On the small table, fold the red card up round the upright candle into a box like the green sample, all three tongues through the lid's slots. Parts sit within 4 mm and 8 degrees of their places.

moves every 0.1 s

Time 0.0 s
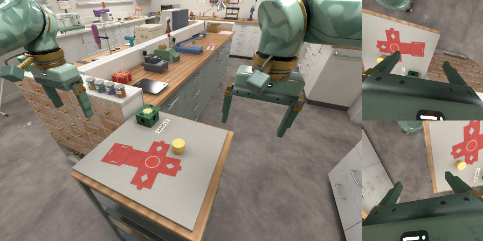C539 R542561318500600500409500542110e590507263 L427565341500600500409500541110e381532291

hold
L500499499 B501503505
B502511517
B504522534
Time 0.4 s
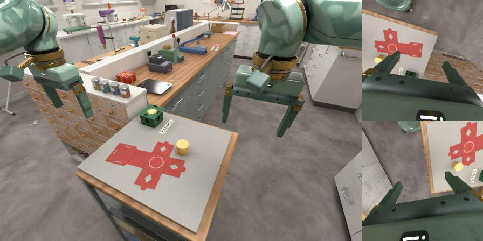C539 R542561319500600500409500542110e591507262 L427565341500600500409500541110e382532292

R496499501 B505531548
B506538559
R498499499 B507542564
B507542565
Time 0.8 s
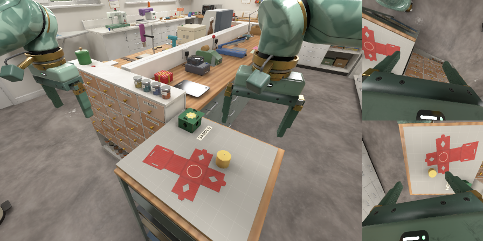C539 R542561318500600500409500542110e593507259 L427565341500600499409500541110e385532292

B506539561
B505534553
L501499498 B504526540
B503516525
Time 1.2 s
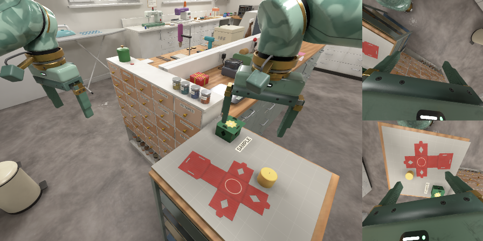C539 R543561318501600500409501542110e592507261 L427566341501600499409501541110e384532291

hold
hold
hold
hold
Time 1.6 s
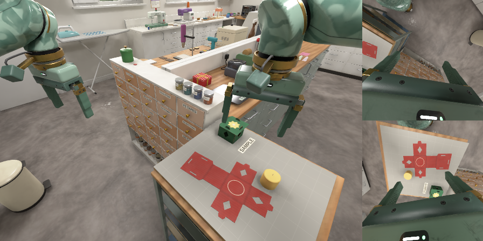C539 R542561318500600500409500542110e590507263 L427565341500600500409500541110e381533291

hold
hold
hold
R512514500500507500494 L521507497495492499494
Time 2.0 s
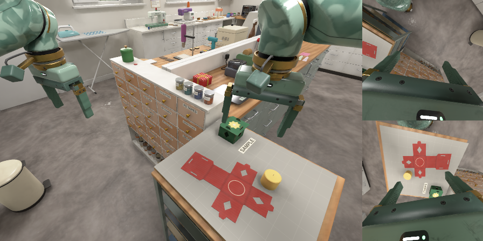C539 R542561318500600500409500542110e590507263 L427565341500600499409500541110e381532291

R524529502500514500486 L541516495489484497487
R533538504500518500500 L552520495486481497500
R536541504500520500492 L555520495486479496493
R535543503500520500500 L556520494486478495500
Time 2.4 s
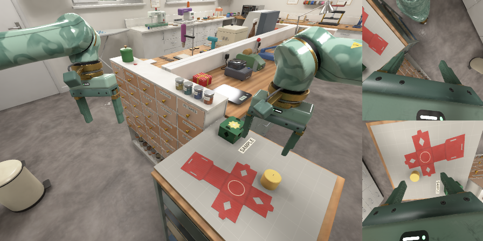C539 R557579320500600500425500566088e599516261 L450574338508597479401510509090e390524301

R534543503501520500492 L556520493486478495493
R535543504501520500500 L557520494486478495500
R535543504500519500500 L558520495485478495493e530506525
R530544503500514500500 L558520495485479495500e529511523
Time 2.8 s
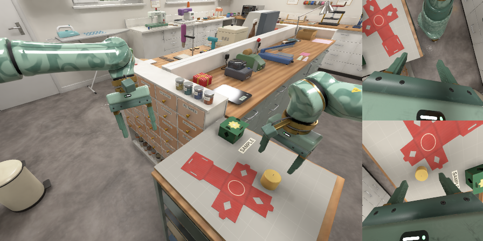C539 R572598322500600500448500585080e607528259 L475583336523590462404514474076e404523312

R522542502500508499500 L558520495486479495493e528517522
R515534501 L558520495486478495500e526523518
R510523501501501500497 L558519496485478495493e525527516
R504511500501500500497 L558519496486478495500e525533514
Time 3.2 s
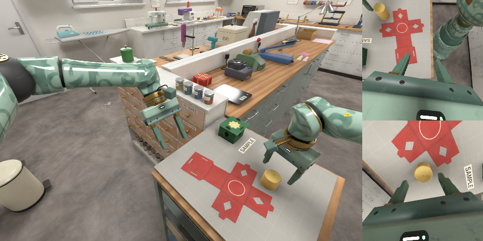C539 R578611322500600500452500588077e609537258 L497591334539580455416510446062e417531321

L557520496486478495494e524540511
L553524497487479495500e522543507
L545529498489482496500e521541504
L527532498493489497500e514535500
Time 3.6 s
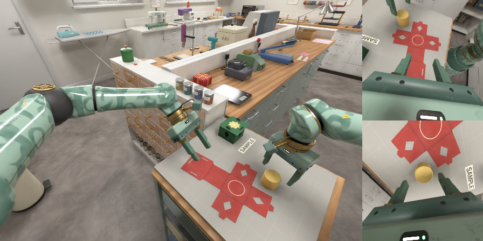C539 R578612322500600500452500588077e609538258 L521604333557568454438500422056e428549325

L509531499
L501519500
L500506500
hold
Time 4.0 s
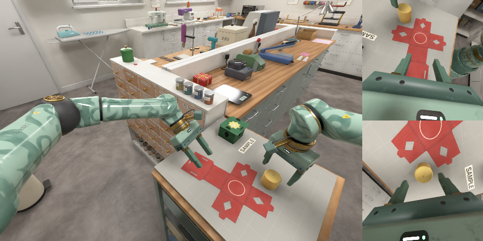C539 R578612322500600500452500588077e609538258 L522611333559567455439500421056e430556324

hold
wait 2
L499499499
R500499499
hold
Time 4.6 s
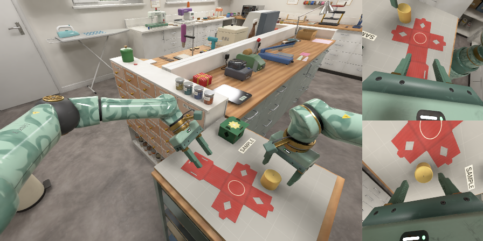C539 R578612322500600500452500588077e609538258 L522610333559567455439500421056e430556324

hold
hold
R498514501
R497528502500501500500
R498529502
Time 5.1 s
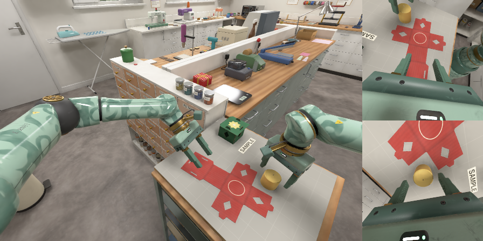C539 R578616323500600500452500588077e608542260 L522610333559567455439500421056e430556324

R500523501
R500516500
R500511499500500500469
R500505499
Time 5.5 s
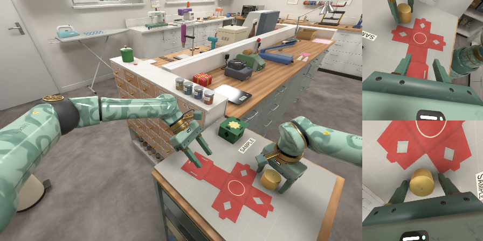C539 R578626323500600500452500588077e607546260 L522610333559567455439500421056e429555324

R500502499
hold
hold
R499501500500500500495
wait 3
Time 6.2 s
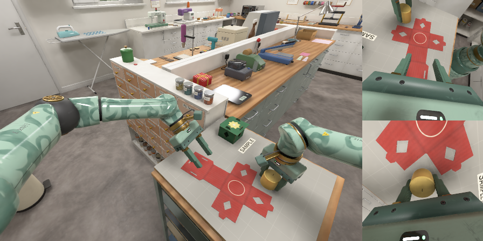C539 R578627323500600500452500588051e606547261 L522610333559567455439500421056e430556324

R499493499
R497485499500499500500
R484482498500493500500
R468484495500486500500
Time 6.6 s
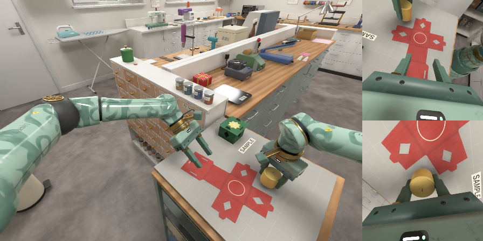C539 R575622323500600500449500586051e606544261 L522610333559567455439500421056e429556324

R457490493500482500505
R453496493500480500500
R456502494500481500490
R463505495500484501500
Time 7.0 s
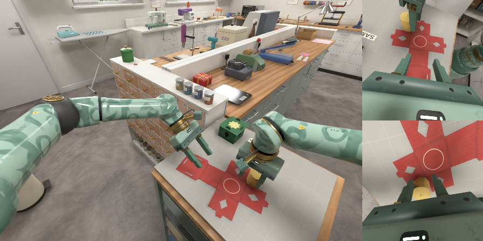C539 R556620320501600500426501568045e599542266 L522610333559567455439500421056e430556324

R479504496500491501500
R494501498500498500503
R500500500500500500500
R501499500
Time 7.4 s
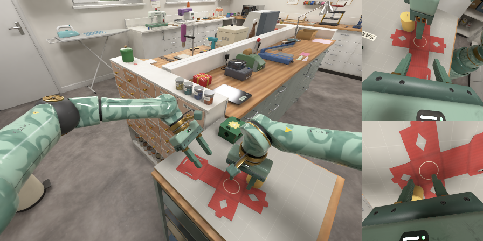C539 R550621319500600500421500562046e596542268 L522610333559567455439500421056e430556324

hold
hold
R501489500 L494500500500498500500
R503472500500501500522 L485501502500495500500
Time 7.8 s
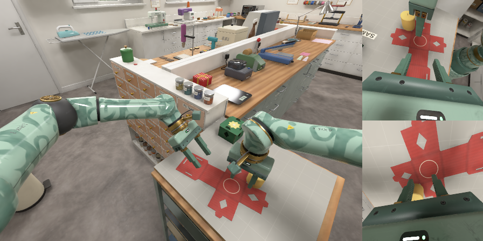C539 R550617319500600500421500562046e597541267 L520611333560567456441500419056e428555324

R514471504500504500500 L484501502500495500500
R532486509500508500527
R537498511500509500500
R531502509500508500500
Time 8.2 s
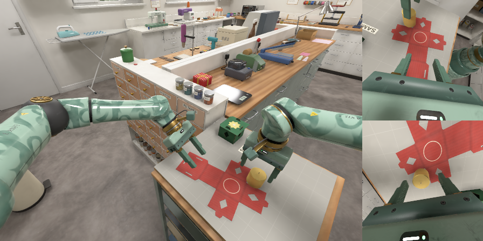C539 R563612323500600500428500570077e601537264 L517611334561567458444500417056e423555322

R517502505500505500500
R506500501
hold
hold
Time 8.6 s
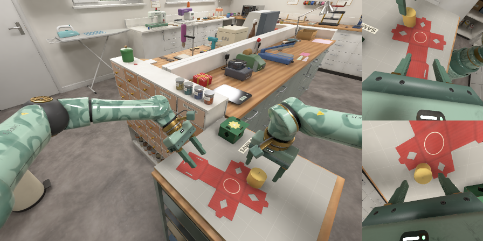C539 R566612324500600500431500572077e603537264 L517611334561567458444500417056e424555323

hold
hold
R498513500
R497525500
R498526500
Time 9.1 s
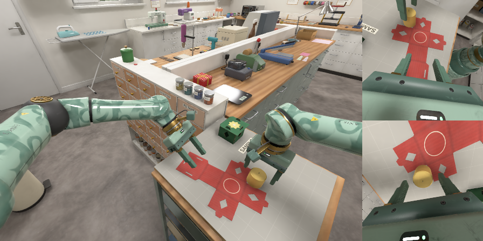C539 R565618324500600500431500572077e602541264 L517611334561567458444500417056e424555323

R499520500
R500514499
R500509499501500500468
R500506500
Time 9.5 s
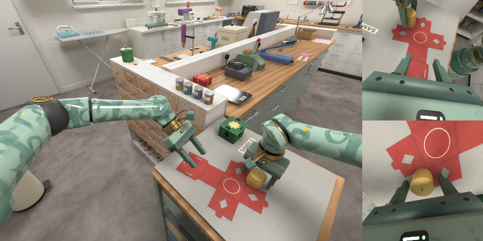C539 R565624324500600500431500572073e601545265 L517611334561567458444500417056e424555323

hold
R500502499
hold
hold
R500493499
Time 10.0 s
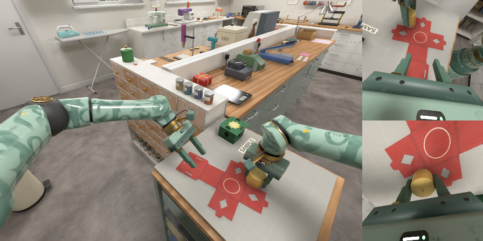C539 R565625324500600501431499572051e601545265 L517611334561567458444500417056e424555323

R496485499
R481481496499495500500
R464484493500489500500
R456492491500487500500
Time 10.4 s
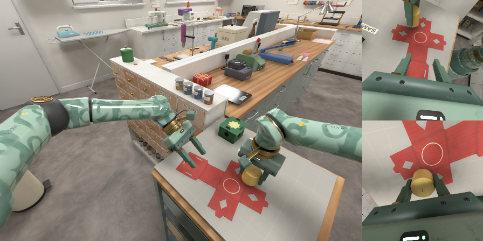C539 R557619323500600500425500566051e599541266 L517611334561567458444500417056e424555323

R459500492500488500500
R475508495500492500500
R491513498
R499509499
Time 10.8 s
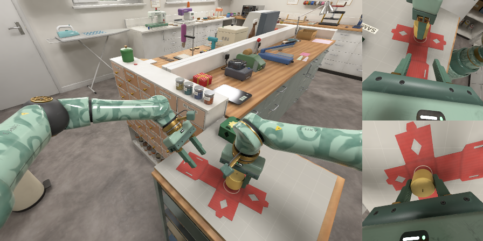C539 R545622320500600500417500556051e593542270 L517611334561567458444500417056e424555323

R500503499
hold
hold
R499503500
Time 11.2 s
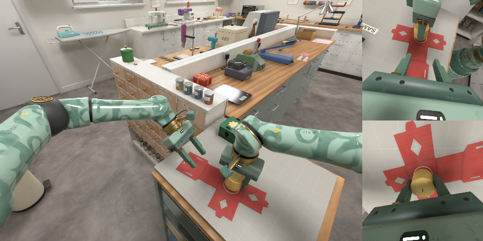C539 R545623320500600500418500557051e593543270 L517611334561567458444500417056e424555323

R498507500500499500500
R498506499
R499503499500500500540
R500502499
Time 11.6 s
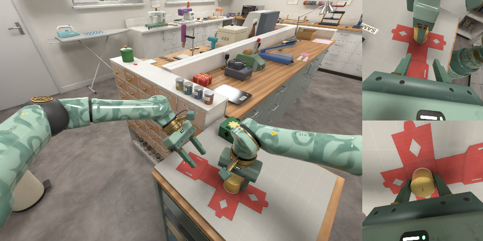C539 R545625320500600500417500556056e592544270 L517611334561567458444500417056e424555323

hold
hold
hold
hold
R509500513
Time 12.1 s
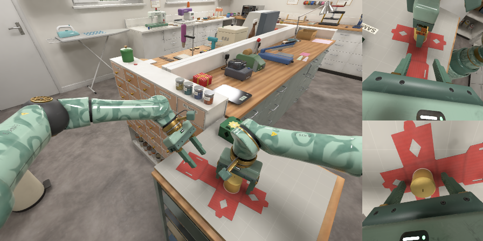C539 R545625321500600500417500556091e592545270 L517611334561567458444500417056e424555323

R518501527
R523501533
R523501534
R519501528
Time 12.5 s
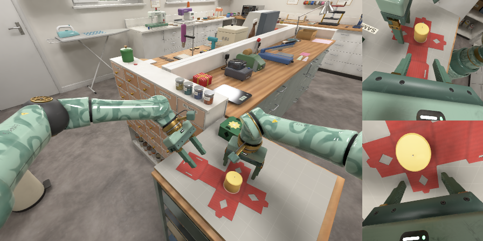C539 R555626335500600499417500556091e586547272 L517611334561567458444500417056e424555323

R514502520
R508504511
R503507504501500500496
R501506501
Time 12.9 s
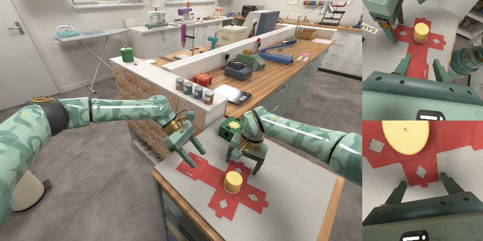C539 R558628339500600500417500556088e581550274 L517611334561567458444500417056e424555323

R500503501
R500502500500500500500
R500502500
hold
R500502500500500500496
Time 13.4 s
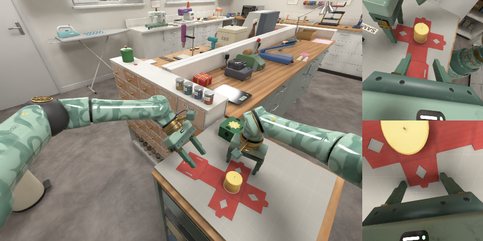C539 R558629340500600500417500556087e581551274 L517611334561567458444500417056e424555323

hold
hold
hold
R500502500500500500489
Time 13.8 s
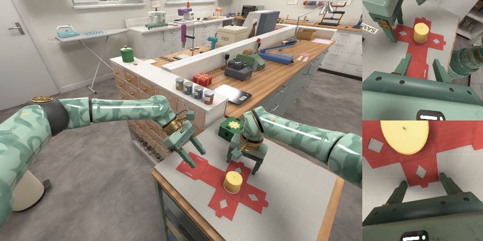C539 R558629340500600500417500556084e581551274 L517611334561567458444500417056e424555323

hold
hold
hold
R500498499505500497500
R499494499509500493500
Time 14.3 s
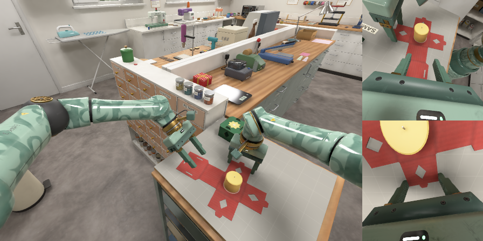C539 R558629340502600503417500556077e583550273 L517611334561567458444500417056e424555323

R497492495511500492500
R494493491510500493500
R493497491503500498500
R495502493494500504500 L501502498
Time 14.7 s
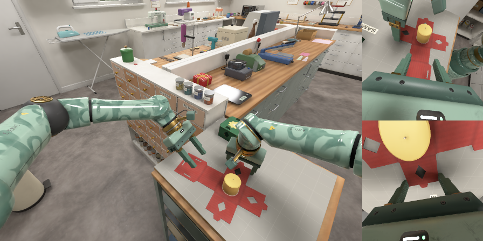C539 R556626337510598515417500556077e588545272 L517611334561567458444500417056e424555323

R497506496489500507500 L510515493
R499506499488500508510 L519528487500499500500
R500505500492500506506 L520529485
R500504500 L516523487
